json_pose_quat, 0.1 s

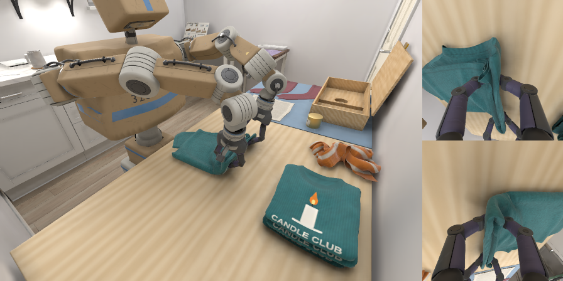R 479 -51 38, -21 18 -96, -98 -9 19, 4, tips 0 -12 144, 0 8 144. L 478 101 38, -21 -18 -96, 97 -10 -20, 4, tips 0 10 143, 0 -10 144. Base. Camera 717 -477 468, -47 67 -57, 82 57 -1
{"right": {"position": [0.479, -0.051, 0.038], "rotation": [0.004, 0.726, -0.673, -0.140], "gripper": 0.004, "thumb": [0.000, -0.012, 0.144], "index": [0.000, 0.008, 0.144]}, "left": {"position": [0.478, 0.101, 0.038], "rotation": [0.005, -0.729, -0.670, 0.142], "gripper": 0.004, "thumb": [0.000, 0.010, 0.143], "index": [0.000, -0.010, 0.144]}, "base": [0.000, 0.000, 0.000]}

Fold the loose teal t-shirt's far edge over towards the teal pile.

{"right": {"gripper": 0.023, "thumb": [0.000, -0.021, 0.146], "index": [0.000, 0.020, 0.146]}, "left": {"gripper": 0.023, "thumb": [0.000, 0.021, 0.146], "index": [0.000, -0.020, 0.146]}}
